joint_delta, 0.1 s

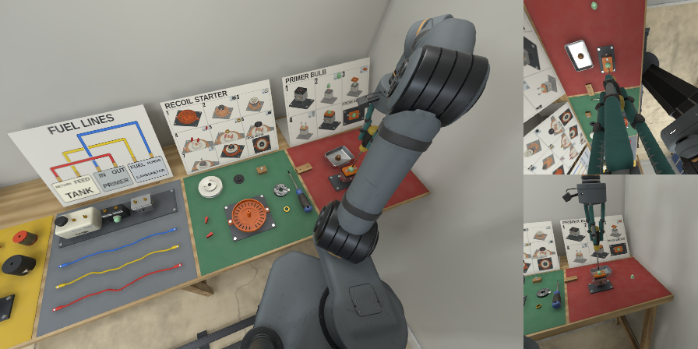R joints -28 37 20 88 -25 86 -18, 558 20 256, 0 -1 -100, -27 -96 1, 31. Torso joints 832. Camera 6 192 772, 51 18 -84, 33 -94 0

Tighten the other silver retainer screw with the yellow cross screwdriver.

R512476483525508492219484
